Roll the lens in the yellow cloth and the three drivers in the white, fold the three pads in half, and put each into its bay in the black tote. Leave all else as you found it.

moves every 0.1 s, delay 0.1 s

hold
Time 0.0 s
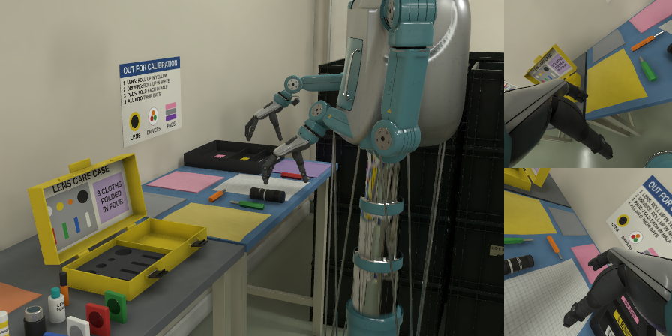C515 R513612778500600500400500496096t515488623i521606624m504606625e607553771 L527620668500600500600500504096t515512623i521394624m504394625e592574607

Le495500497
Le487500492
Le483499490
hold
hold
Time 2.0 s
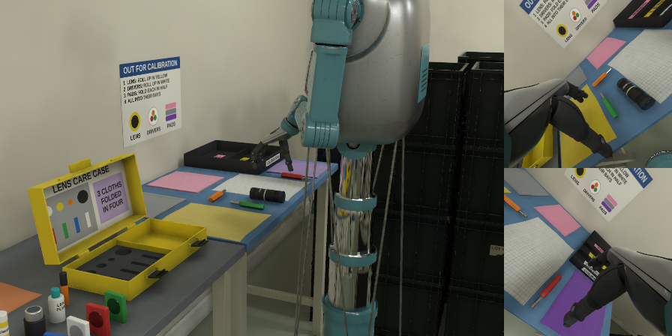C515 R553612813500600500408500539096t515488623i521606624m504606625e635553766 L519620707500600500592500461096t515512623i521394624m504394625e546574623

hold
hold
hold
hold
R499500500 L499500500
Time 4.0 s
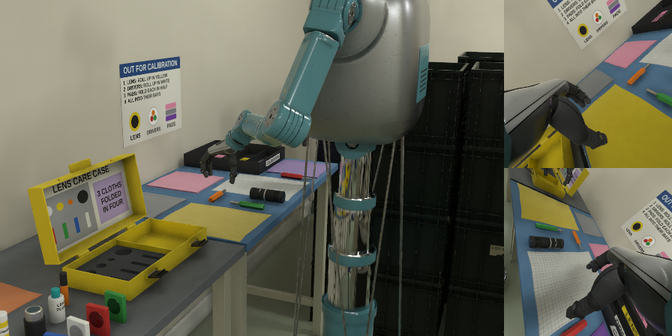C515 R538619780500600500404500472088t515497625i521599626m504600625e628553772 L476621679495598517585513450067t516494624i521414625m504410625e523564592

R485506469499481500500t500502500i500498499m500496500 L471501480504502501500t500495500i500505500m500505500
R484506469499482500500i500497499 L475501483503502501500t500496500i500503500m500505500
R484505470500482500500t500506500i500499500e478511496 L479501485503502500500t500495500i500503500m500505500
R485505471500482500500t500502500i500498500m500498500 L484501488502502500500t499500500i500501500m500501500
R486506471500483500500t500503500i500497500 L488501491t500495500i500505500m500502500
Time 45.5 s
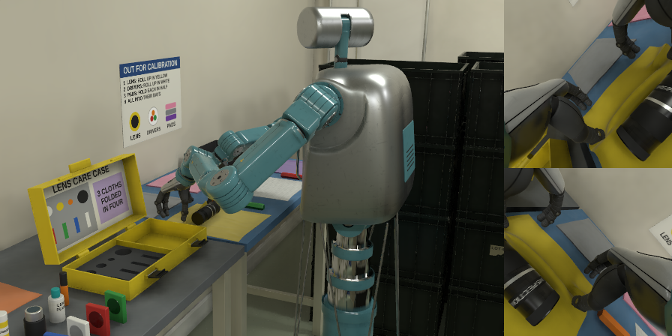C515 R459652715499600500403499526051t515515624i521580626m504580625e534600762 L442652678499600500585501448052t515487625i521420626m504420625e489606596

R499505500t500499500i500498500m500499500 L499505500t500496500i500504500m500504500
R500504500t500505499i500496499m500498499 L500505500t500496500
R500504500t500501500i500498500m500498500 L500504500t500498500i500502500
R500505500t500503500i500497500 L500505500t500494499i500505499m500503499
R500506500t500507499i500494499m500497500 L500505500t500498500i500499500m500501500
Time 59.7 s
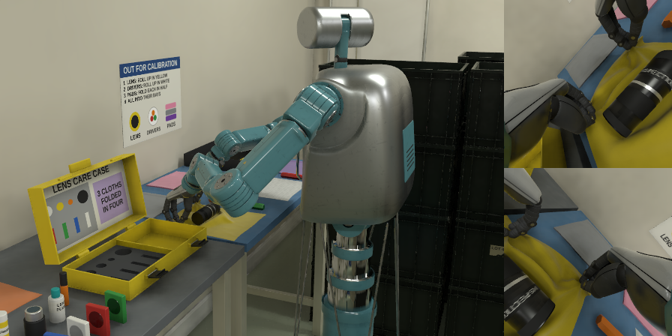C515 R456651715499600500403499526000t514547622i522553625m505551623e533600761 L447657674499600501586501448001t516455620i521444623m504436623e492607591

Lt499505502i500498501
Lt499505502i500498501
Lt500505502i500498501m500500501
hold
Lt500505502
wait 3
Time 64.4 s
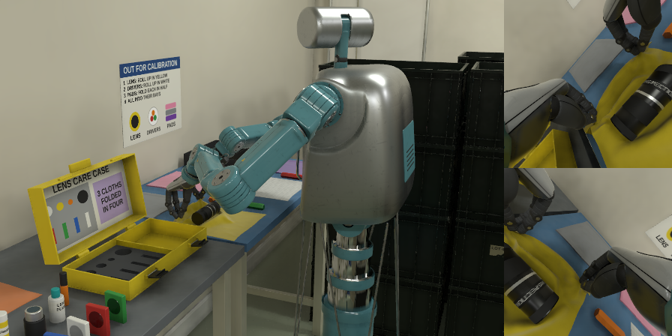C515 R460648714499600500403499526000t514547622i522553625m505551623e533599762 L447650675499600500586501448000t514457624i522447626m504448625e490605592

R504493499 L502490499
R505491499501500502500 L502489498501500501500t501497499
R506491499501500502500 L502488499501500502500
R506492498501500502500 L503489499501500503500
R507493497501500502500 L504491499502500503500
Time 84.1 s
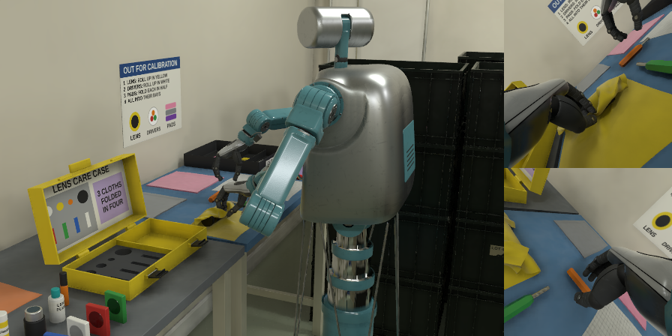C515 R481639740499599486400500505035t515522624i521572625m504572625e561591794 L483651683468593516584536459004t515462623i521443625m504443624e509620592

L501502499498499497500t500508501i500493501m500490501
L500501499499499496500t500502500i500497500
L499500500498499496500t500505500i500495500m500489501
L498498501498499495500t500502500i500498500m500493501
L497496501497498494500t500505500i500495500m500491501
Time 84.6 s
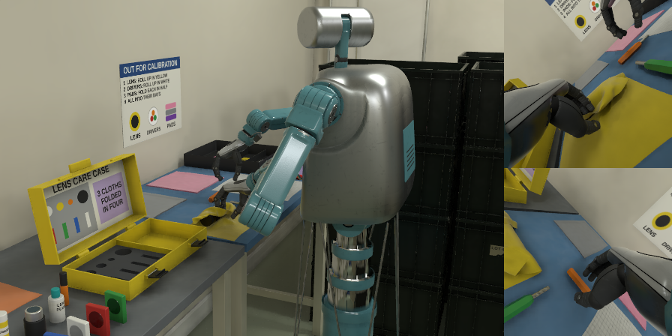C515 R481639740499599486400500505035t515522624i521572625m504572625e561591794 L484651682473595513586530460024t515472624i521434625m504432625e508620593

L497493501497498494500t500503500i500497500
L497491501497499493500t500505500i500495500m499492501
L497489501497499492500m500499500
L496489501497499492500t500505500i500495500
L496489502496499492500i500497500m500503499
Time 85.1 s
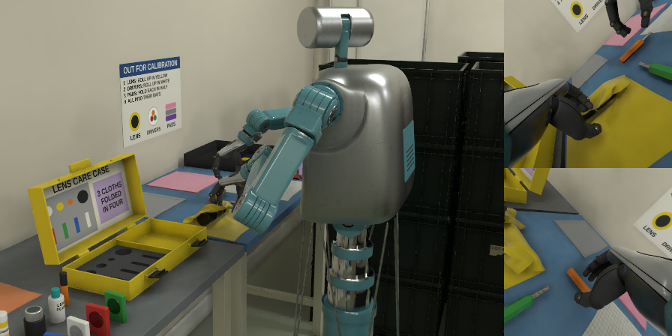C515 R481639740499599486400500505035t515522624i521572625m504572625e561591794 L483647682485599507591516461037t515478624i521428625m504423626e505620597

L496491502496499492500t500505500i500495500m500499500
L496493502496500492500t500503500i500498500m500499500
L495494502496500491500t500506500i500495500m500496500
L494495502496500489500t500502500i500498500m500498500
L492496504495500488500t500506500i500494500m500494500
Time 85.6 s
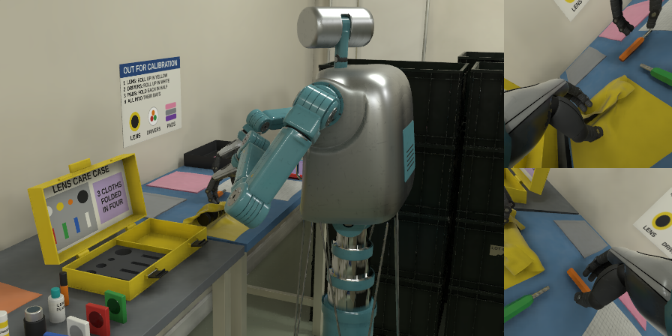C515 R481639740499599486400500505035t515522624i521572625m504572625e561591794 L481643683501600499592499461047t515484624i521422625m504422625e500619604

L490496504494500487500t501502500i500498500m500498500e486494517
L490497504495500487500t501507500i500493500m500494500e486493516
L491498504495500488500t500502500i500498500m500499500
L493498504496500491500t500506500i500494500m500494500
L494498502497500493500
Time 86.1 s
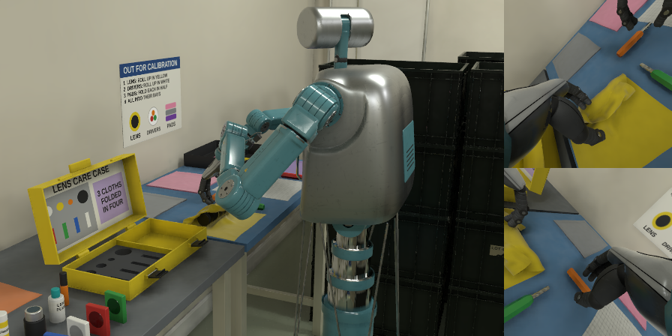C515 R481639740499599486400500505035t515522624i521572625m504572625e561591794 L477641685524597490589474462058t515490624i521416625m504417625e494617612

L497499501
hold
hold
R500500500500497500500 L495501502498500497500
R501501500501494500500m500501500 L490502504497500494500e490491507
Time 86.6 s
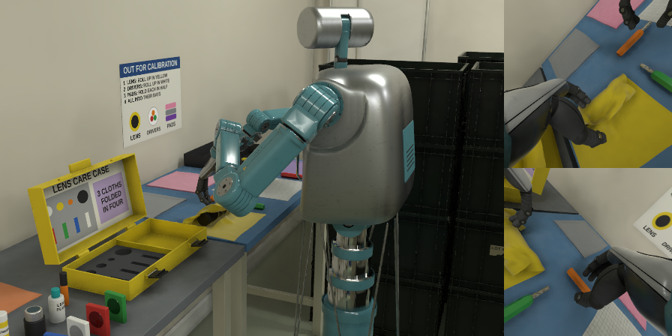C515 R481639740499599486400500505035t515522624i521572625m504572625e561591794 L476641685529595488587469463066t515493624i521413625m504413625e492616615

R502501500501493500500 L487502506497500491500e485485508
R502501500501491500500t500499500i500501500 L486503506496500490500e483483509
R502501500501489500500 L486504506496500490500e484483510
R502501500502488500500t500499500m500501500 L486504506497500491500e486484509
R502500499502487500500 L489504504497500493500e489487508
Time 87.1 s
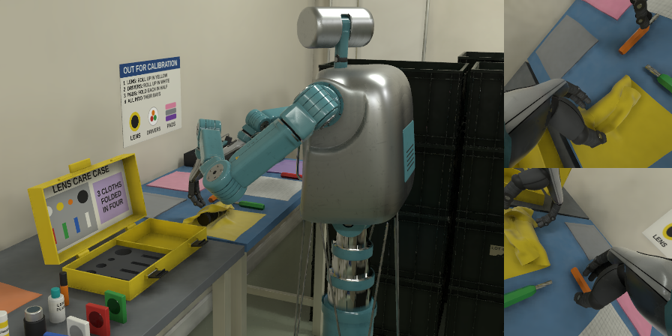C515 R482640740501599488401500488037t515521624i521573625m504573625e561589796 L470642688545587481580451466066t515493624i521413625m504413625e485609620

R503501499502487500500t501499500i500501500 L493504503498500495500e493491506
R503501500501486501500 L496506501499500497500e497496503
R504501500501485501500t500498500i500501500m500501500 L499507500
R504501500502485500500 L501509500499499499500
R503501500502485500500i500501500 L501510499
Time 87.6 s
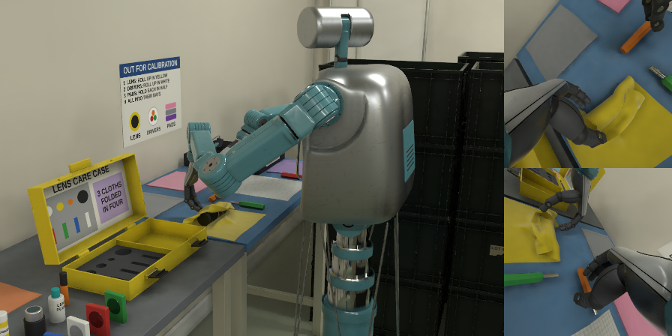C515 R484640740503600492407500463039t515520624i521574625m504574625e562586797 L468645689551583478577445467066t515493624i521413625m504413625e482605622

R503501499502484501500 L501510499500500499500
R503501499502484501500t500499500i500501500m500501500 L501510499
R503501500501485501500i500501500 L502508499
R503502500501486501500t500499500i500501500m500501500 L502507499t500499500
R504502500501486501500 L502505499t500495500i500503500m500502500
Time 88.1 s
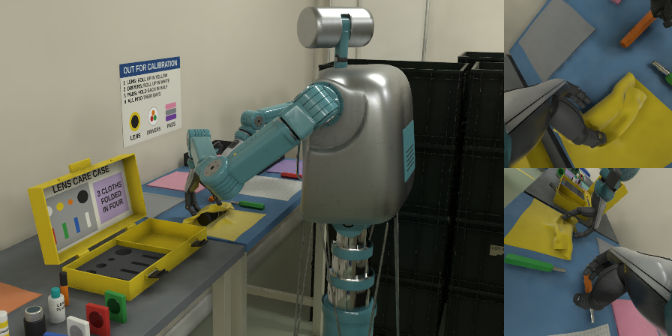C515 R485641740503600496422500438042t515519624i521575625m504575625e561584798 L468650689552583478576444468066t515493624i521413625m504413625e483606622

R504501499501486501500t500499500i500501500m500501500e496495500 L502503499t500497500i500502500
R503501499501488501500 L502502499500500501500t500497500i500505500m500505500
R502500499501489501500t500499500 L502502499501500502500t500496500i500502500m500502500
R502501500501490501500 L503502499501500502500t500499500m500502500
R502501500501492501500 L503501499501500502500t500496500i500505500m500505500
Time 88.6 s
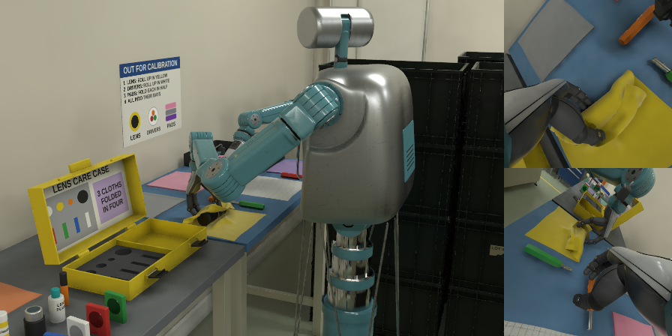C515 R487642739501600499438500421044t515518624i521576625m504576625e560582798 L469652688550584479577445467057t515488624i521417625m504416625e484608621

R502501500501494501500 L502501500t500496500
R501500500500496500500 L501501500500500501500i500505500m500505500
R500500500500498500500 Lt500496500i500505500m500505500
R500500500500499500500 Lt500496500
Lt500499500i500501500m500501500
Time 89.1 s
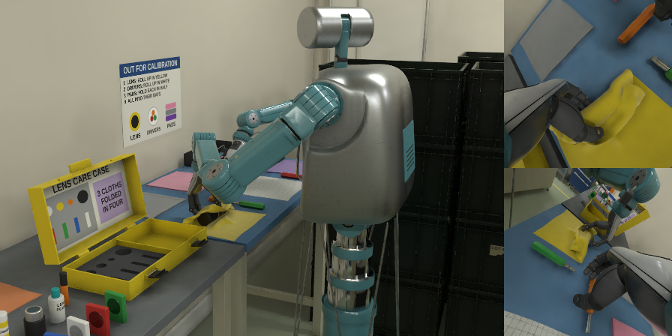C515 R487642739500600500445500416044t515518624i521576625m504576625e559582797 L470652688549585479578447467045t515484624i521424626m504423625e485608620

Lt500494499i500505499m500503499
Lt500489498i500508499m500505499
Lt501487498i500509499
Li500509499m500505499
Li500510498
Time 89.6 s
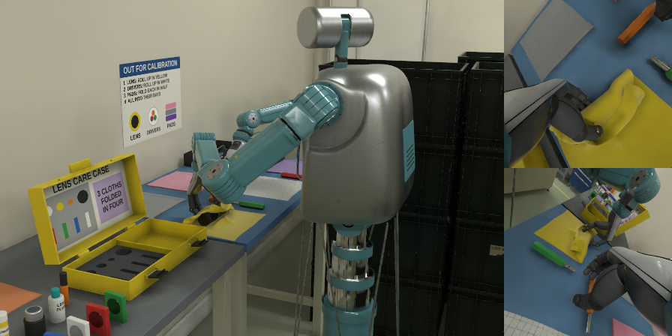C515 R488642739500600500445500416044t515518624i521576625m504576625e559583797 L470652688549585479578447467041t515481624i521425626m504425625e485608620

Lt501487498m500506499
hold
hold
Lt501486498i499509499
hold
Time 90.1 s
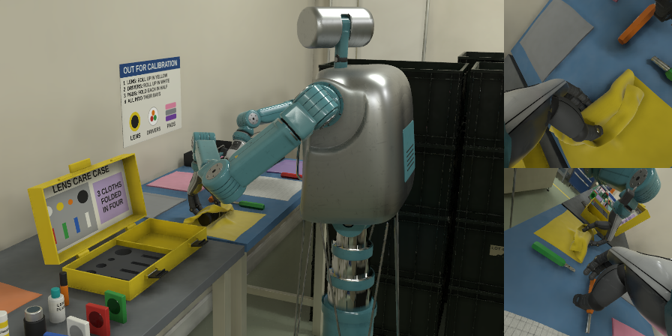C515 R488642739500600500445500416044t515518624i521576625m504576625e559582797 L470652688549585479578447467040t515481624i521427625m504426625e485608620

hold
Lt501485497i500510498m500505499
hold
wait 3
Lm500505499
L501500500501500502500
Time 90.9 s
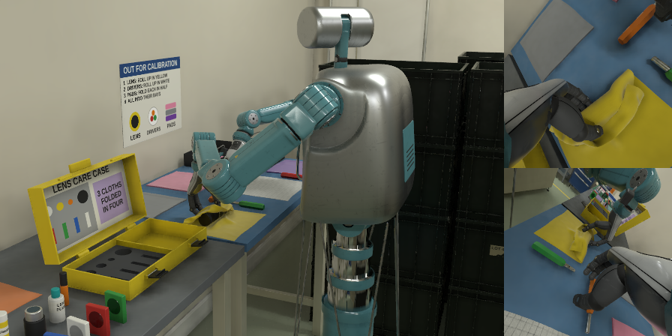C515 R488642739500600500445500416044t515518624i521576625m504576625e559583797 L470652688549585479578447467040t515482624i521427626m504427625e485608620

L503500499502500505500
L504499498504500508500
L504499498505500510500
L505499498505500511500
L505500498505500513500
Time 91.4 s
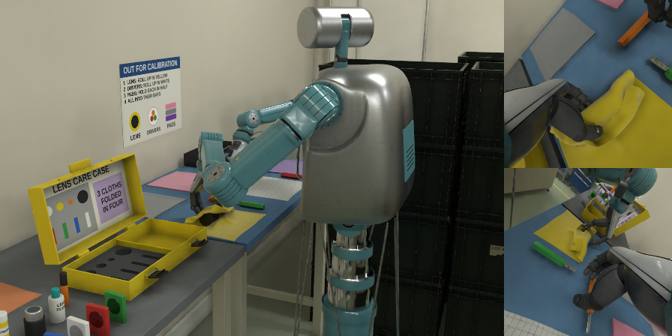C515 R488642739500600500445500416044t515518624i521576625m504576625e559583797 L471651688539591484583458464040t515482624i521427626m504427625e486609616

L505500498505500514500
L506500497506500514500
L506500497506500514500
L506500497506500515500
L506500497507500516500
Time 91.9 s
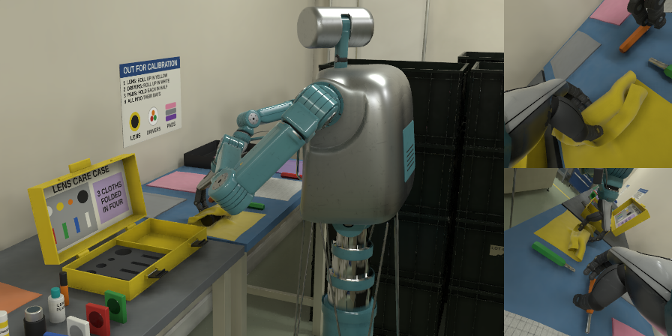C515 R488642739500600500445500416044t515518624i521576625m504576625e559583797 L473651687515599494591483461040t515482624i521427625m504427625e490612608

L506501497507500516500
L507501497507500516500e510504487
L507502497506500516500
L506502497506500516500
L506503497506500515500
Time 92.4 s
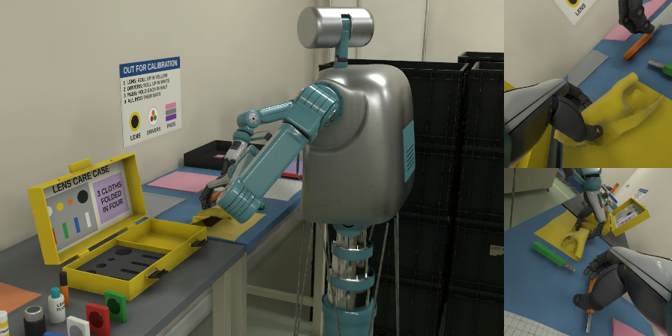C515 R488642739500600500445500416044t515518624i521576625m504576625e559583797 L475651686486599506591516461039t515481624i521427625m504427625e496615600

L505503498506500515500
L505503498506500514500
L504503498506500513500
L504503498505500513500
L503503498505500512500
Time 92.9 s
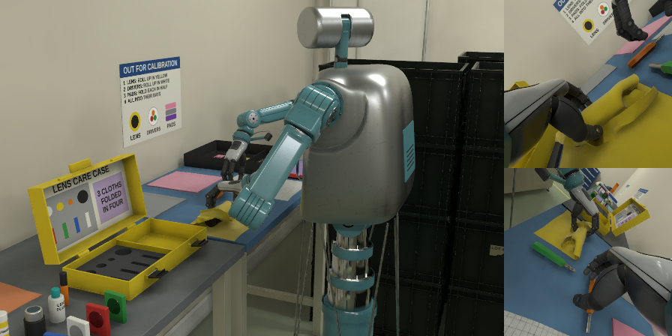C515 R488642739500600500445500416044t515518624i521576625m504576625e559583797 L477651685461590517583543465039t515481624i521427625m504427625e503618595

L503503498504500510500e505502497
L502502499503500507500
L500502500502500504500
hold
hold
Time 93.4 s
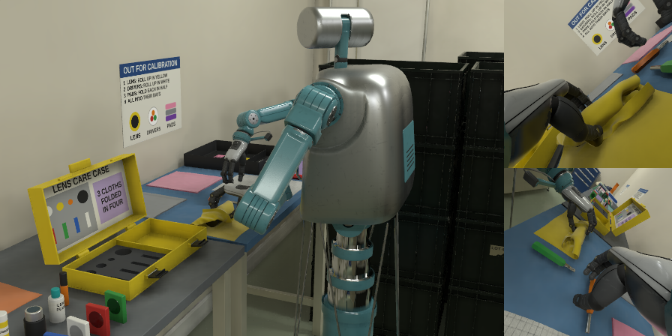C515 R488642739500600500445500416044t515518624i521576625m504576625e559583797 L479651685448582523575557468039t515481624i521427625m504427625e506619594

hold
L500501499
L501501499t500489499i499507499m500503499
L501500499499500499500t500497500i499500500m500498500
L502499499t500501500i500498500m500497500
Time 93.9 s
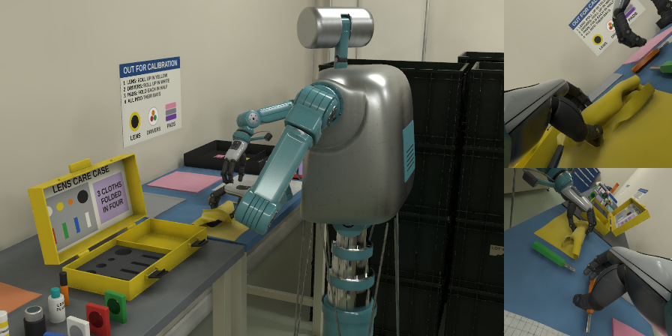C515 R488642739500600500445500416044t515518624i521576625m504576625e559583797 L479651684447582523575557468039t515481624i521427626m504427625e506619594

L502498499t500508500i500491500m500491500
L502497499500499499500t500504500i500496500m500498500
L501497499499499498500t500506500i500494500m500495500
L501496500499500498500t500502500i500499500m500499500
L500495500498500496500t500507500i500494500m500493500
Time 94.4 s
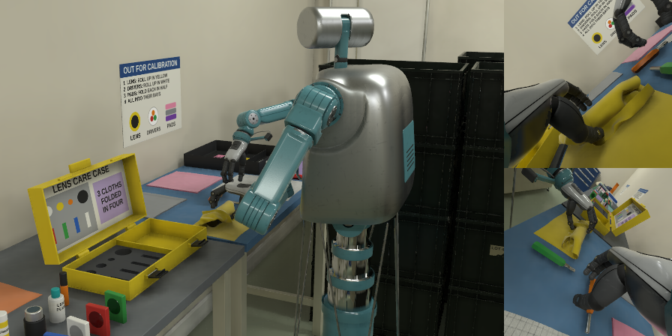C515 R488642739500600500445500416044t515518624i521576625m504576625e559583797 L480650684449584521577555467051t515486624i521420626m504420625e506619594

L498494500497500494500t500502500i500499500m500498500
L497492500496500490500t500506500i500494500m500494500
L496491500495500487500t500502500i500498500m500498500
L495490501494500485500t500507500i500493500m500493500
L495490501493500484500t500502500i500498500m500498500e483492511
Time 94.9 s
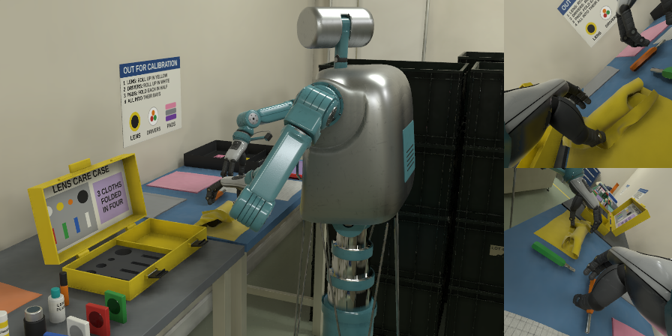C515 R488642739500600500445500416044t515518624i521576625m504576625e559583797 L479646683465592515585538464063t515492624i521414626m504414625e503618595

L495492501493500484500t500505500i500495500m500495500e482491511
L495493501493500484500
L494495500493500484500
L494496501493500484500t500501500i500500499
L493497501493500483500
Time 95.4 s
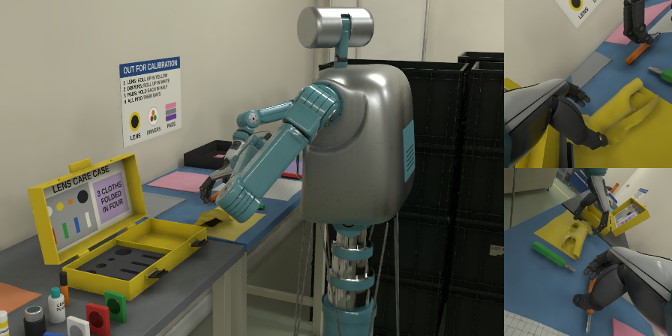C515 R488642739500600500445500416044t515518624i521576625m504576625e559582797 L477643683493600503592507461074t515497625i521409626m504409626e495614601

L492497501493500483500i500501500m500501500
L492498501493500484500
L493499501494500485500m501500500
L494499501495500488500t500499500m501500500
L495499501496500492500
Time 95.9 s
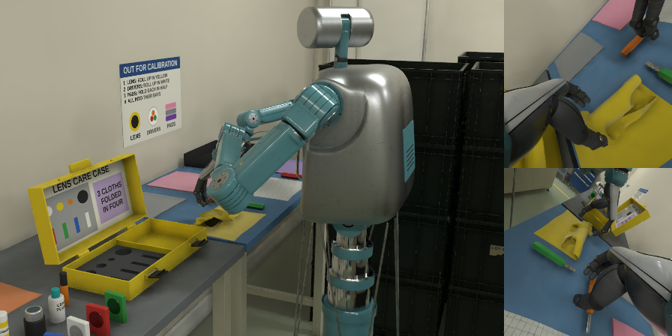C515 R488642739500600500445500416044t515518624i521576625m504576625e559582797 L475642684523597490589475462073t515498624i521410626m504409626e489611608

L498499500498500496500
L499500500
hold
L500500500500500500500
hold
L500500500
L499503502499500497500
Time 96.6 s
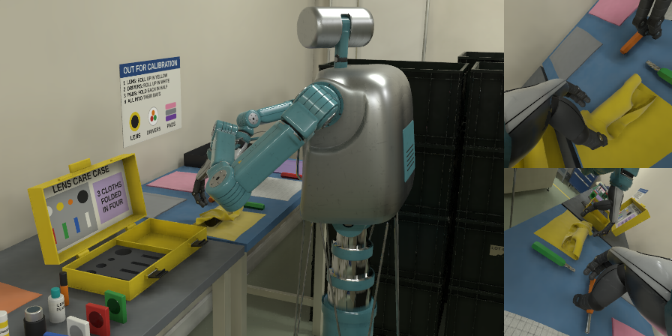C515 R488642739500600500445500416044t515518624i521576625m504576625e559582797 L474641684528595488588469463072t515497624i521410626m505409626e488610611

L498506503498500494500
L498508504497500492500m500501500
L498509505496500492500m499500500
L497510505496500491500t500496500i500502500m500501500
L498511505496500491500t500499500i500501500m500501500
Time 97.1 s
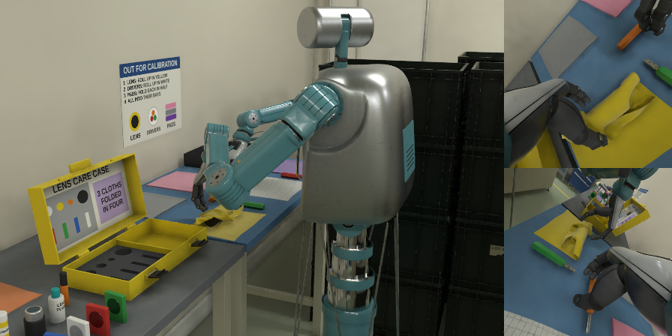C515 R488642739500600500445500416044t515518624i521576625m504576625e559582797 L474645685540590483583457465072t515497624i521410626m504410626e487610615

L498510504497500492500t500497500i500502500
L498509504497500493500t500499500i500501500m500502500
L498508503498500495500t500497500i500502500m500501500
L499506502499500497500t500499500m500502500
L500504500t500498500
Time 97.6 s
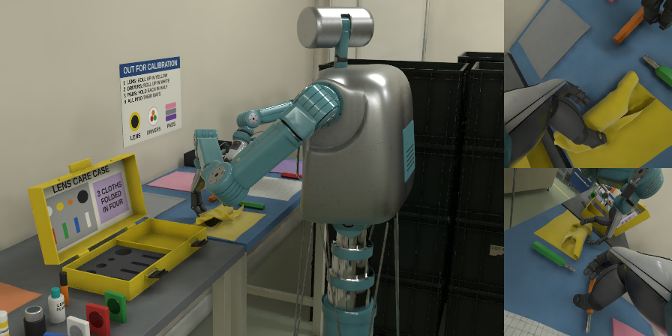C515 R488642739500600500445500416044t515518624i521576625m504576625e559582797 L473650687551583478576444467067t515493624i521412626m504411626e487610620

L501503500t500493500i500504500m500503500
L502503499500500501500t500496500i500504500m500504500
L503503499501500502500t500496500i500504500m500505500
L503503499501500502500t500496500i500505500m500505500
L503502499501500502500i500505500m500505500
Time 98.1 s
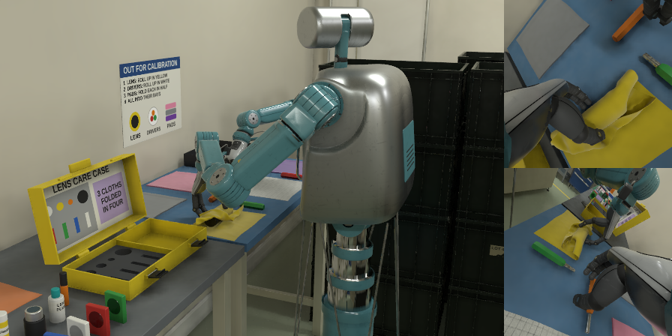C515 R488642739500600500445500416044t515518624i521576625m504576625e559582797 L474651687550584479577445467057t515488625i521417626m504416626e487611620

L502501499t500496500i500505500m500505500
L501501499500500501500t500497500i500505500m500505500
Lt500496500i500505500m500505500
L501500500t499500500i500501500m500501500
Lt500495499i500504499m500502499
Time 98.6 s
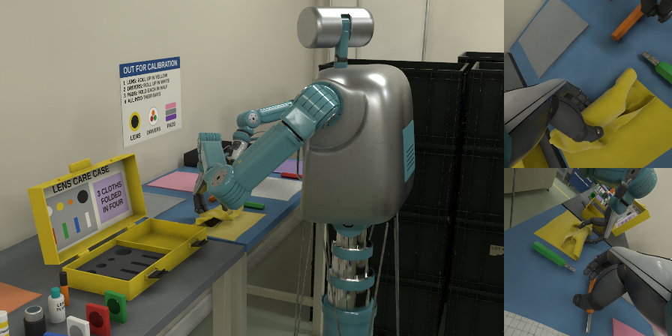C515 R488642739500600500445500416044t515518624i521576625m504576625e559582797 L474652687549585479578447467043t515483625i521425626m504424626e488612619

Lt500490499i500507499m500504499
Lt501487498i500509499m500505499
Lt501487498m500504499
Lt501486497i500509498m500504499
Li500509498m500504499
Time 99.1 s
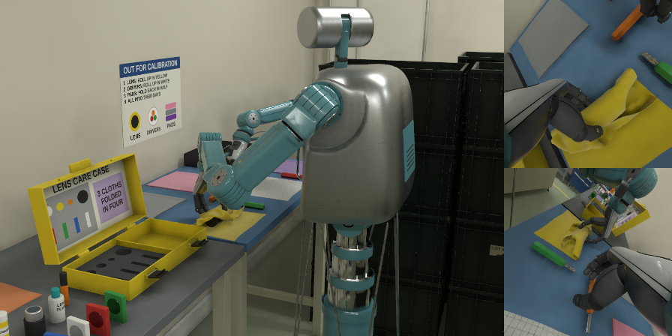C515 R488642739500600500445500416044t515518624i521576625m504576625e559582797 L475652687549585479578447467040t515482624i521426626m504426625e488612619

hold
Lt501486498
hold
hold
hold
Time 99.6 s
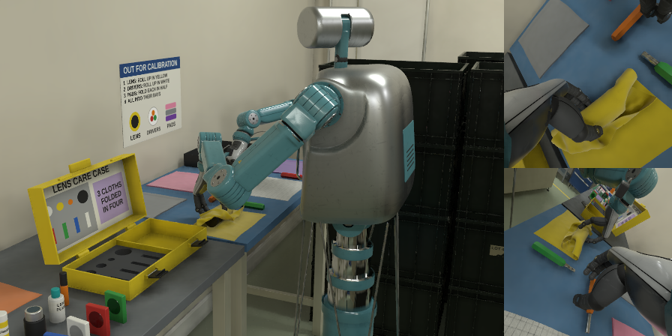C515 R488642739500600500445500416044t515518624i521576625m504576625e559582797 L475652687549585479578447467039t515482624i521427625m504427625e488612619

hold
Li500508499
hold
L501501499501500503500m500503500
L502500499503500507500
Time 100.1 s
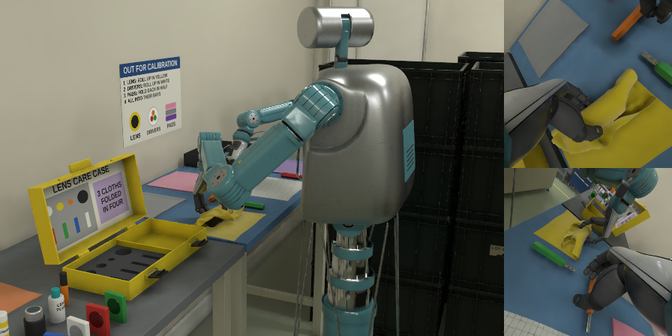C515 R488642739500600500445500416044t515518624i521576625m504576625e559582797 L475651687548585479578447467039t515482624i521427625m504428625e488612619

L502500499504500510500i500509498m500504499
L502500499505500511500t501485497e503501486
L502500499506500513500
L503500498506500514500
L503499498506500515500
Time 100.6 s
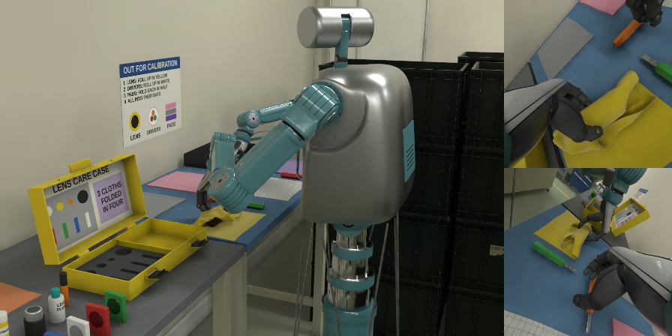C515 R488642739500600500445500416044t515518624i521576625m504576625e559582797 L475651686530594487587467463039t515482624i522428625m504428625e490613613

L502500498506500515500
L503500498507500516500t501485498
L503499498507500517500
L503500499507500517500
L503501499507499517500
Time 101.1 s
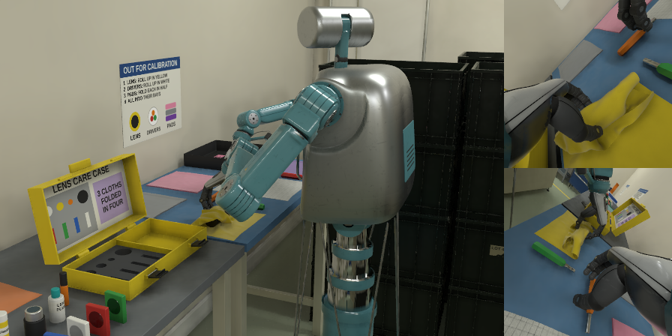C515 R488642739500600500445500416044t515518624i521576625m504576625e559582797 L476650686502600499592498461038t515482624i522428625m504428625e494615605

L503501498508500517500
L503501498508500517500e510503486
L502502498507500517500
L502502499507500516500
L502502499506500516500
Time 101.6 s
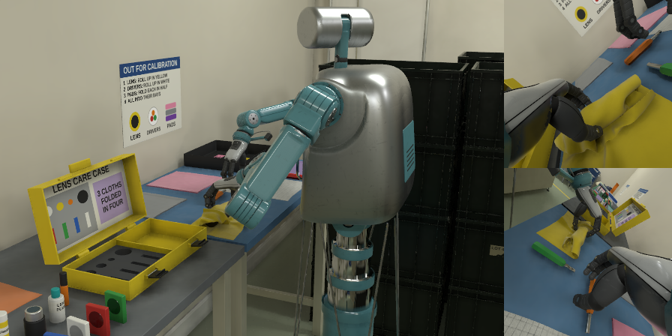C515 R488642739500600500445500416044t515518624i521576625m504576625e559583797 L477650686472595512588530463038t515482624i522428625m504428625e500617598

L502502499506500515500
L502502499506500514500
L501503499506500513500
L501503499505500512500
L501502500504500510500
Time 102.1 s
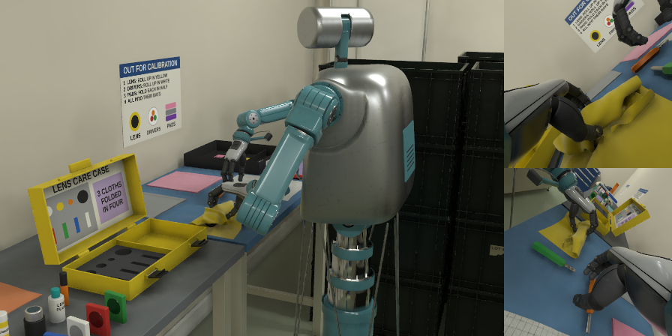C515 R488642739500600500445500416044t515518624i521576625m504576625e559583797 L478651685450584522577555467038t515482624i522428625m504428625e507620594

L500502500503500506500
L499502500501500503500
L499501500t501487498i499507499m500503500
Lt501488498i499506499
Lt501487498i499507499
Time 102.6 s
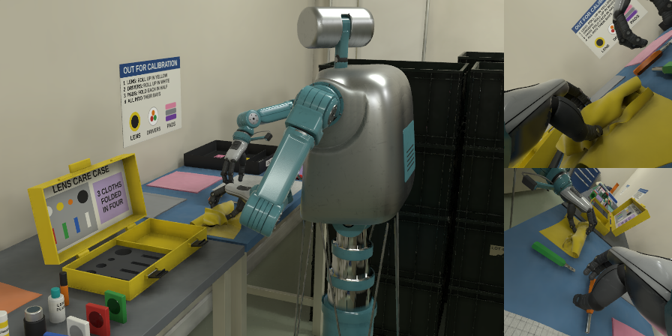C515 R488642739500600500445500416044t515518624i521576625m504576625e559583797 L478651685443579524573561469038t515481624i521428625m504428625e509621594

Lt501486498i500509499m500504499
Lt501485497i500509498
hold
Li499510498m500505499
hold
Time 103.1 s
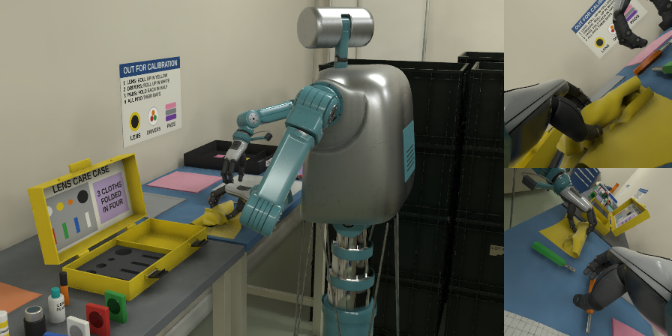C515 R488642739500600500445500416044t515518624i521576625m504576625e559583797 L478651685443579524573561469038t515481624i521428625m504428625e509621594

hold
Li500510498
hold
hold
hold
